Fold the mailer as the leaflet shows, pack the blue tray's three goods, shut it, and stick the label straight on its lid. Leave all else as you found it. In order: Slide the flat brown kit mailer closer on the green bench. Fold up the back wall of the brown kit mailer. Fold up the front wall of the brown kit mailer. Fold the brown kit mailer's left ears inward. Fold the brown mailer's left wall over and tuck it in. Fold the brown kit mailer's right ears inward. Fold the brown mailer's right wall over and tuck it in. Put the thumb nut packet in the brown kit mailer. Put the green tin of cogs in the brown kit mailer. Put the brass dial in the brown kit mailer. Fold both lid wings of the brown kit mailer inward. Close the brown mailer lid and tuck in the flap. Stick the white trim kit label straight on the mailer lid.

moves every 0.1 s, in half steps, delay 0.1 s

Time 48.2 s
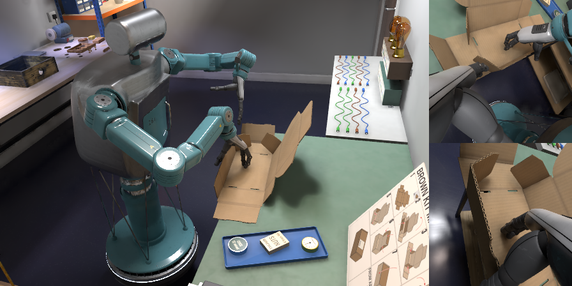C531 R501699529469594488588534533096t515488623i521606624m504606625e455655467 L495664587414539467450428548096t516528616i527357596m505346602e487649674

L499526537482512469500t499476507i495553526m500555519
L501526536482510469500t500484503i497534513
Rt499501500 L501526536482510469500t500489501i499513502m500513501
R498518498498498511500 L499526537484510468500m500506500
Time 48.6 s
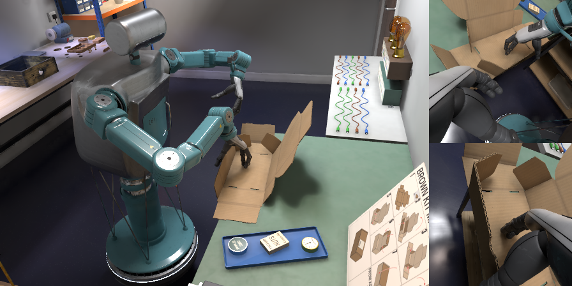C531 R501699529470594486587533537096t516487623i521606624m504606625e454654466 L495670595422554467439449561079t515501625i521409625m504404625e475642686

L499526537484510466500m500505500
Rt499500500 L500526535482512469500m500505500
R498520500498498509500 L500528531482512469500m500501500
L499532527482510469500t500495500i500507500m500505500
